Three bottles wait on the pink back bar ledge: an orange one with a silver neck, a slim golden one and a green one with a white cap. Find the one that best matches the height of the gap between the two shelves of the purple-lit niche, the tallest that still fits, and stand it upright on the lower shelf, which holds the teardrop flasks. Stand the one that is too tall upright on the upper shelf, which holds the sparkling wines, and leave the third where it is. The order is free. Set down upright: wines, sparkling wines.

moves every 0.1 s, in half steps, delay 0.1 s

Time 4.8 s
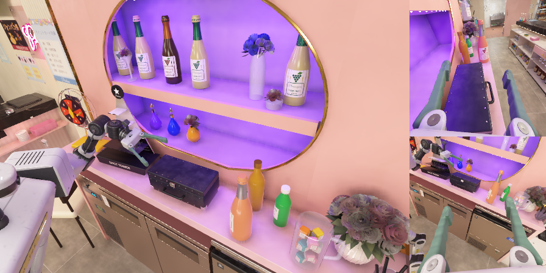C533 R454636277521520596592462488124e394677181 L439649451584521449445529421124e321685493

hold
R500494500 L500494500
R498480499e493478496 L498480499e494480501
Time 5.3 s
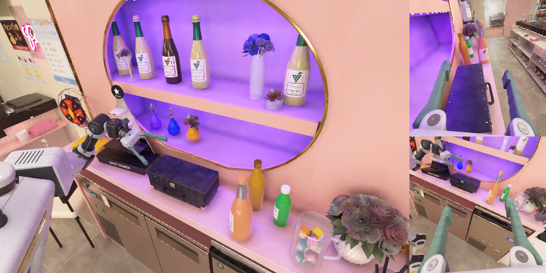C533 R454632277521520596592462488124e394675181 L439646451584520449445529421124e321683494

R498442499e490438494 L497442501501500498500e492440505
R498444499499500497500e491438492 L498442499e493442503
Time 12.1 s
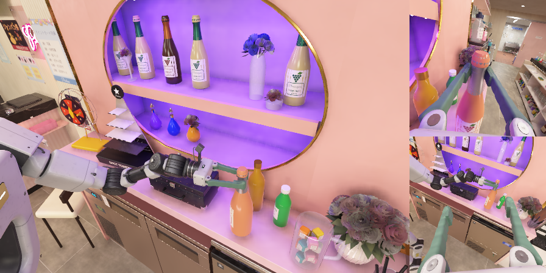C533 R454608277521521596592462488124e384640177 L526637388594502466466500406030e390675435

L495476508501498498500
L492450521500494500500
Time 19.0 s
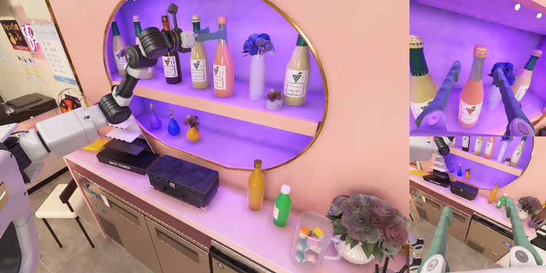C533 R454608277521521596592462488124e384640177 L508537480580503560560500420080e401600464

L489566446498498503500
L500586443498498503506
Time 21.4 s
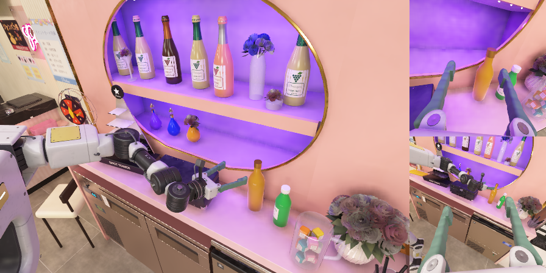C533 R454608277521521596592462488124e384640177 L521655415577519561562500421103e412630442

L521566478496502502500e506530461
L520544491e503520473
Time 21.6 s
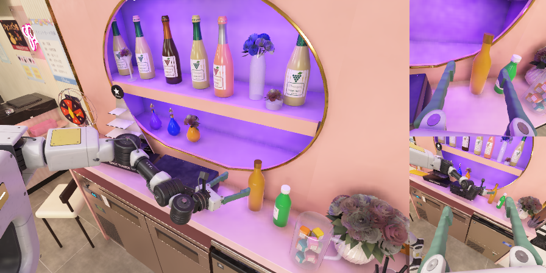C533 R454608277521521596592462488124e384640177 L523664411577520561562500421103e414634436

L512518500e500508488
Le499506497
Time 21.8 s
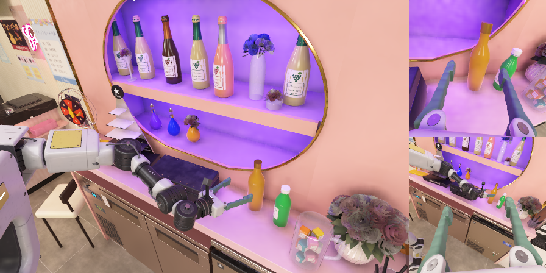C533 R454608277521521596592462488124e384640177 L525669410577521560562499421103e414636432

hold
hold
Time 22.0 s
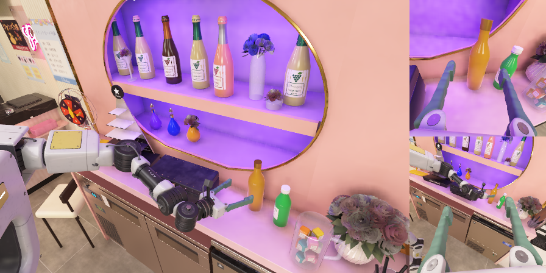C533 R454608277521521596592462488124e384640177 L525670409577521560561499421103e414637432

L515504510
L531508522
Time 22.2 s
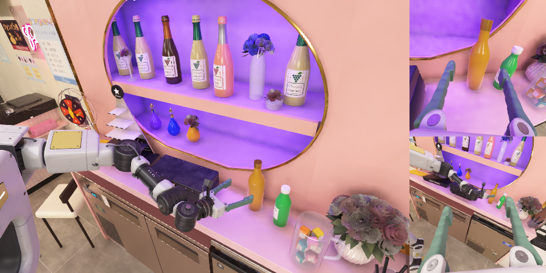C533 R454608277521521596592462488124e384640177 L525670409577521560561499421103e414637432

L547512534
L554514541
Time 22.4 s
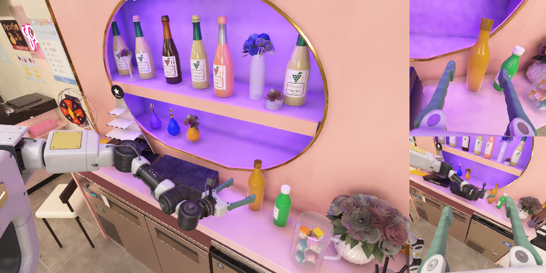C533 R454608277521521596592462488124e384640177 L529671412577521560561500421103e414637431

L554514541
L550512536
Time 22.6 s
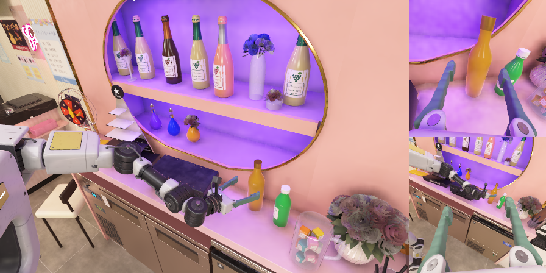C533 R454608277521521596592462488124e384640177 L534673416577521560562500421103e415637428

L542510531
L533510526
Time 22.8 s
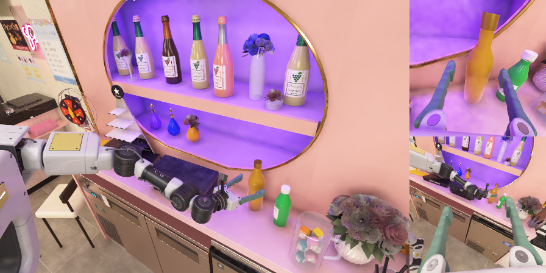C533 R454608277521521596592462488124e384640177 L540674420577521560562500421103e415638425

L528508520
L523506517502500501500
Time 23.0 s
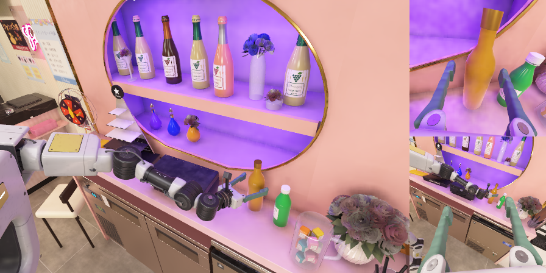C533 R454608277521521596592462488124e384640177 L544675423577521560561500421103e416638421

L514502509
hold
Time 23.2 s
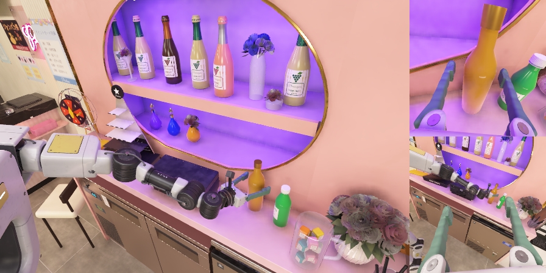C533 R454608277521521596592462488124e384640177 L546676425577521560561500421103e416638418

hold
L499500502498500499460
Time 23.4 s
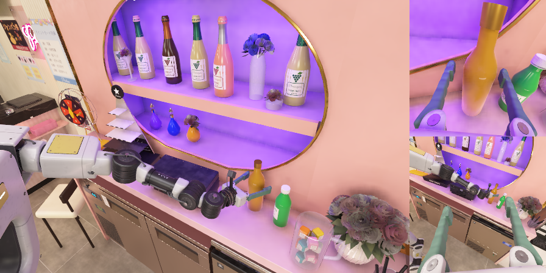C533 R454608277521521596592462488124e384640177 L547676425577521560561501421103e416638417

L499500502500500500460
L500500500500500500460
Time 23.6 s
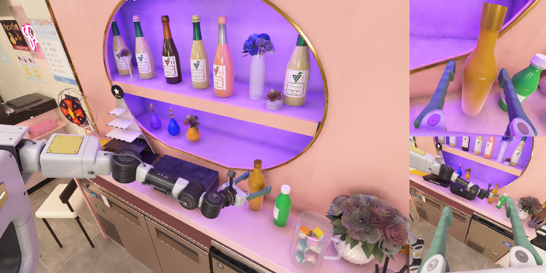C533 R454608277521521596592462488124e384640177 L547676425577521560561500421103e416638417

L501500498500500500460
L501500498500500500460
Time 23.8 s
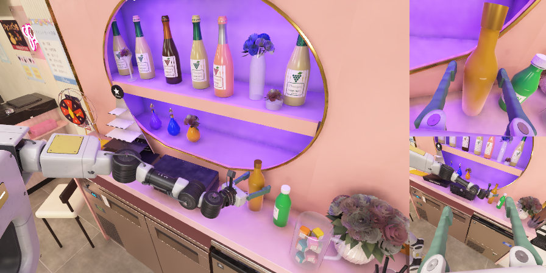C533 R454608277521521596592462488124e384640177 L547676425577521560561500421091e416638417

L498500499500500500460
L498500503500500500460
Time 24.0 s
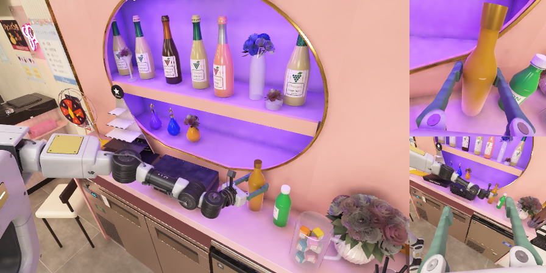C533 R454608277521521596592462488124e384640177 L547676425577521560561500421064e416638417

L498502503500500500490
L498498503500500500490
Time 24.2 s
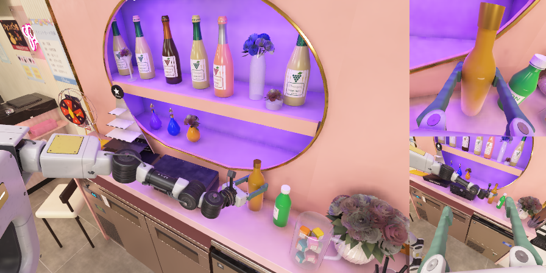C533 R454608277521520596592462488124e384640177 L547676425577521560561500421063e416638417

L498482503500500500490
L498464503
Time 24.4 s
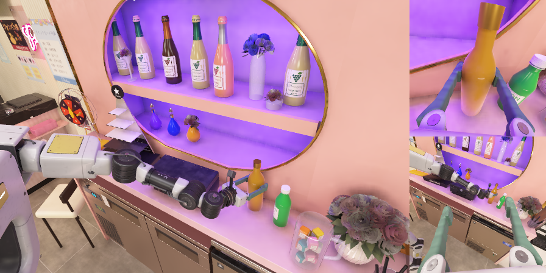C533 R454608277521520596592462488124e384640177 L547676425577521560561500421063e416638417

L499448502
L498446499
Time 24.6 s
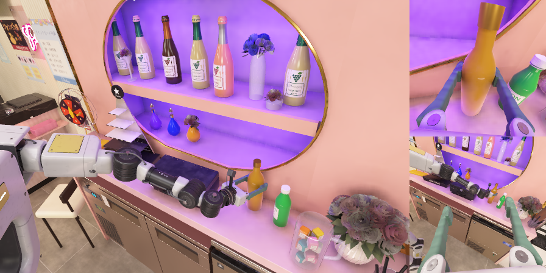C533 R455608277521521596592462488124e384640177 L547674425577522560561501421063e416637420

L496464495
hold
